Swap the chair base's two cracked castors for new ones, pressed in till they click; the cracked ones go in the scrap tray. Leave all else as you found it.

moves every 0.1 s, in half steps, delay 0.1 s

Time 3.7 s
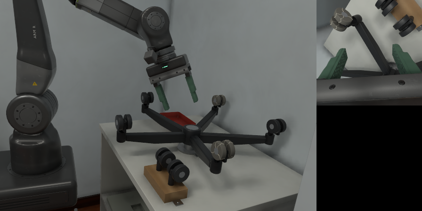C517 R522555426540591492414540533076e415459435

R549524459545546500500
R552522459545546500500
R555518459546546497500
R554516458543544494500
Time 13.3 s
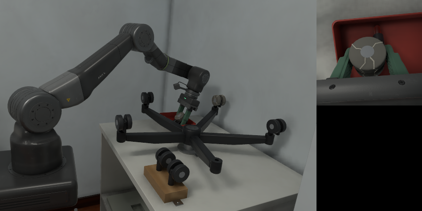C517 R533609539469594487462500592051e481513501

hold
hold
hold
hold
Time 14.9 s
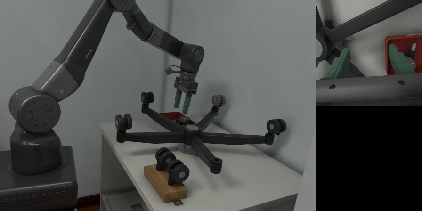C517 R529584509490599496460500592064e463479474

R483480381508500482500
R483482381507498481500
R482486380507498481500
R482490380507500481500
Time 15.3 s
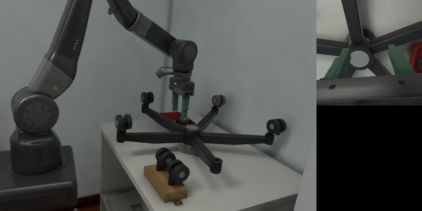C517 R525579483504600503460499591064e451468457

R483492381507500481500
R482496383507500481500
R482498380507500481500
R482502380508500482500
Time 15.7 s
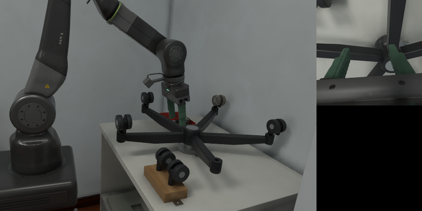C517 R522578456519598509459499591064e439462444

R483506381508500482500
R484512383507500481500
R484516386507498481500
R485526396507498483500
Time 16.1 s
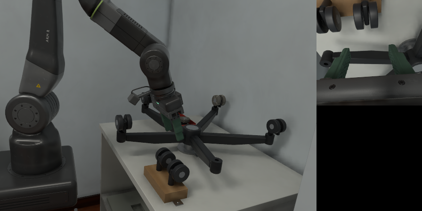C517 R518579430533593516459499591064e433460435

R488534409505500485500
R492538437505500488500
R495536467503500492500
R498522489
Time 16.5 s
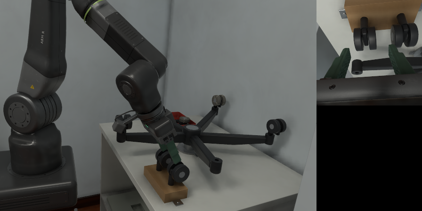C517 R515586411544587521458499591064e439462427

R499506499499500499500
hold
hold
hold
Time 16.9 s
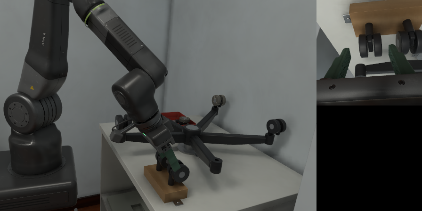C517 R515589409545587521458500591064e441463426

hold
R500500503
R500500506
hold
R499500501
hold
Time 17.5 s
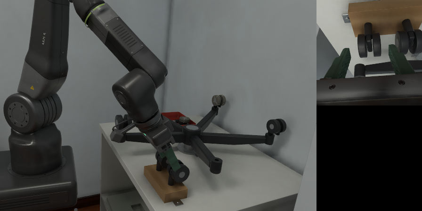C517 R515589410545587521458500591064e441463426

hold
R507514505
R516532509
R525546513
R526550514500502500500
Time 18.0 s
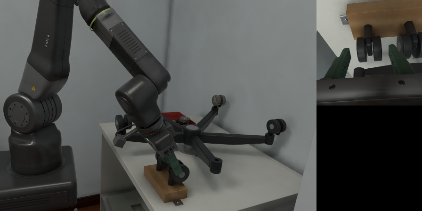C517 R518594411545587521458500591064e446464425

R523544511
R515532508500500500460
R507516505500500500460
R501504501500500500460
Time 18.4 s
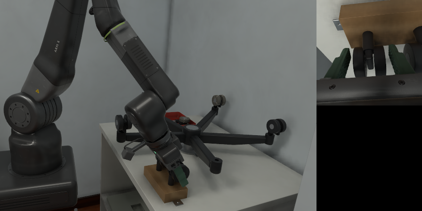C517 R522603413545587521458500591064e457469423

R499498501500500500460
R497498500500500500490
R497498500500500500490
R497498500500500500490
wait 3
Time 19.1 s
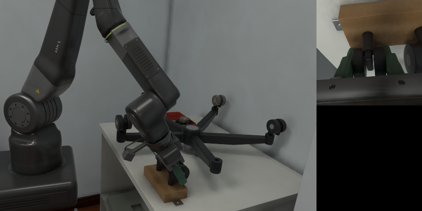C517 R523603413545587521458500591043e458469423

hold
R499482501
R499466501
R499456501499502499500
R504450502499504499500
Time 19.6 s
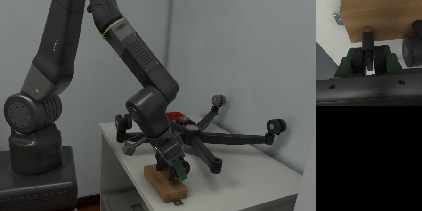C517 R523599413545587521459500591043e455467424

R521438503501510499500
R544428504501518499500
R566428505500524500500
R585432508499526499500
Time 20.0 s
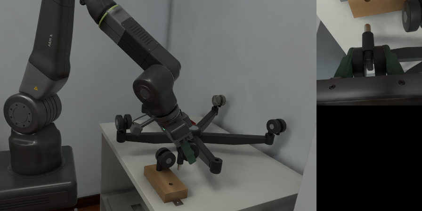C517 R529585413547587516468500595043e446464428

R590446508500524497500
R585460508502522496500
R568480507501518499500
R547496504501512499500
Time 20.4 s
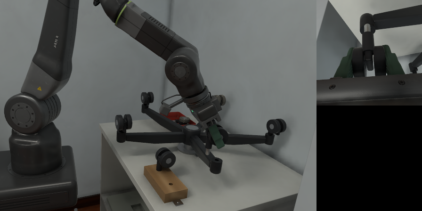C517 R548574415550586508485500599043e449465432

R525512502500506497500
R506520500499504499500
R499514501500502500500
hold
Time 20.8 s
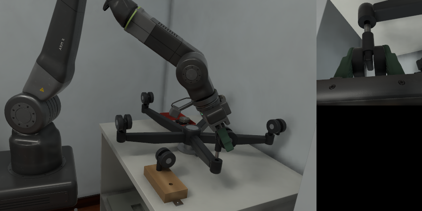C517 R553577415551586506490500599043e455467432

hold
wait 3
R496498501
hold
R497498500
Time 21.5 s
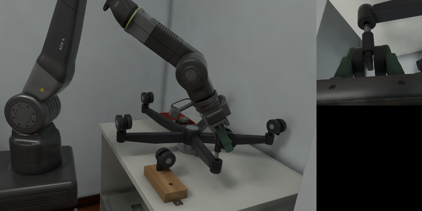C517 R553578415551586506490499599043e455467432

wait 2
R500502500499500499500
R503506500
R500508500
R499510501
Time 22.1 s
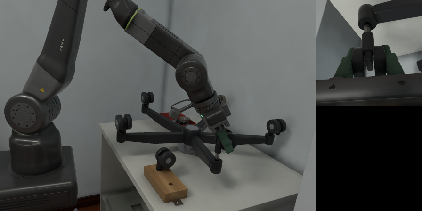C517 R554578415551586505490500599043e456467432

R497514500
R497516500
hold
R499502501
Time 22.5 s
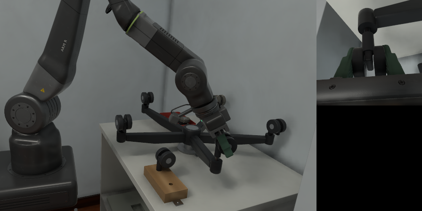C517 R554582415551586505490500599043e458468432

hold
hold
R497506500
R497518500
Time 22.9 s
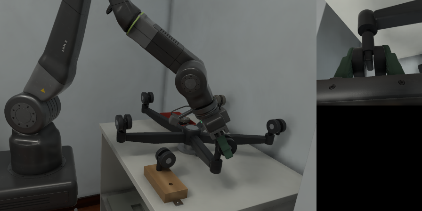C517 R554582415551586505490500599043e459469432

R499526499
R497528500499500501500
R497530500
R497528500
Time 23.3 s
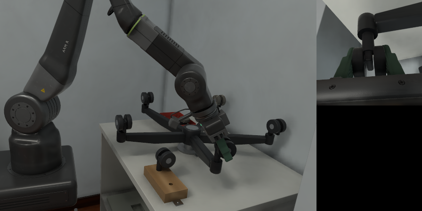C517 R554584415551586505490500599043e461469432

R497516500
R497506500
R497498500
R497494500
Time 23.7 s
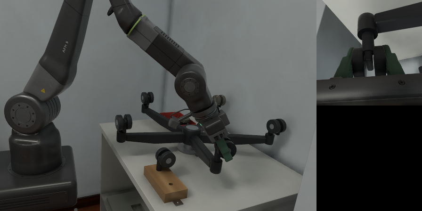C517 R554584415551586505490500599043e460469432

hold
R499492499
hold
hold
R499492499500500500519
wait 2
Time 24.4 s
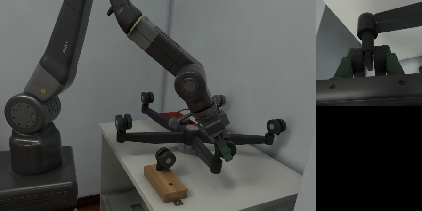C517 R554584415551586505490500599043e460469432

hold
R496500501
hold
hold
hold
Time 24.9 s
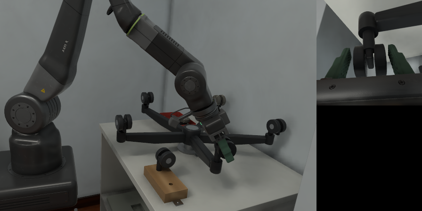C517 R554584415551586505490500599062e459469432

R493478501
R486452499
R480432502
R480424510500498500514
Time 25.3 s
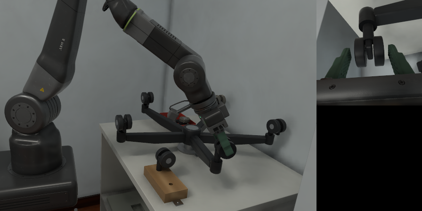C517 R552577415551586505490500599062e455467432

R485432535500494500500
R493444562500494497500
R503460594500492497500
R510472617501490499500
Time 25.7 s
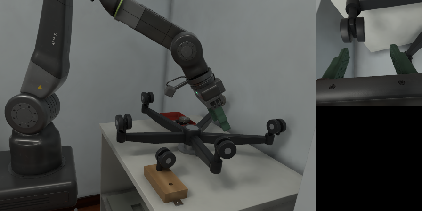C517 R550563425552585507486500599076e444463435

R515484628501490499500
R518492629502492496500
R518500629502490496500
R519504627502490496500
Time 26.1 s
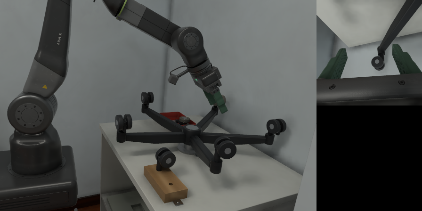C517 R553560452553584511479500598076e443463441

R522506627502490496500
R522510627503490497500
R522510627503490497500
R522512627502490496500
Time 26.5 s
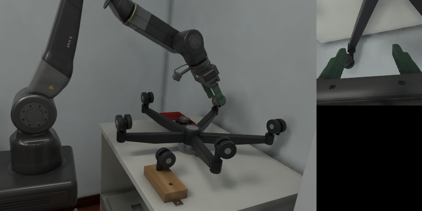C517 R558562481554583515472500596076e449466451

R524514626502490496500
R524516626503490497500
R524518626503490497500
R524518623502490496500
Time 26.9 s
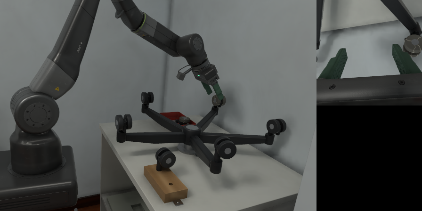C517 R563565509554582520466500594076e457472463

R523518616502490496500
R521518605503490497500
R516514582501492499500
R511510554
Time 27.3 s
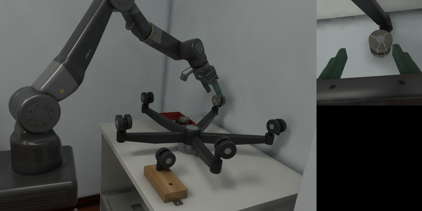C517 R568570534554581524459500591076e464481477

R507502526501498499500
hold
R497498497
hold
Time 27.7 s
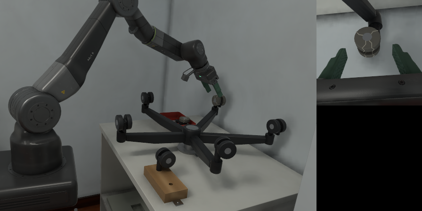C517 R570570539554580525458500591076e466485481

R501500499
R510512502
R518526505
R528540510
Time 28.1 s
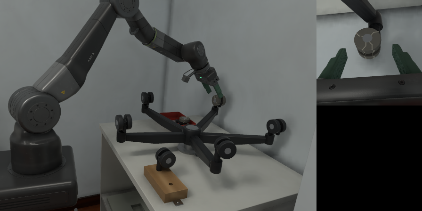C517 R571573540554580525458500591076e467485482

R533544511
R529540509
R519528507501500499460
R507512502501500499460
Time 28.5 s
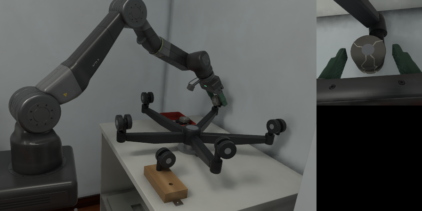C517 R578582542554580525458500591076e473493486

R501502499500500500460
hold
R499498499500500500460
R497498497500500500460
